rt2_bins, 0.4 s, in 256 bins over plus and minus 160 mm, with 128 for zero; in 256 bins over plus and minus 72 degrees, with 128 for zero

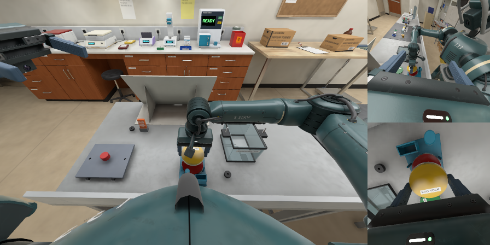R 363 -25 76, -2 2 -100, 1 100 2, 89. L 337 244 424, -20 -96 -19, -98 19 3, 110. Base. Camera 110 2 501, 70 2 -71, 3 -100 0

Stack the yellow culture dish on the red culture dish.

0 116 128 110 124 126 128 59 128 128 128 128 128 128 0 128 128 128
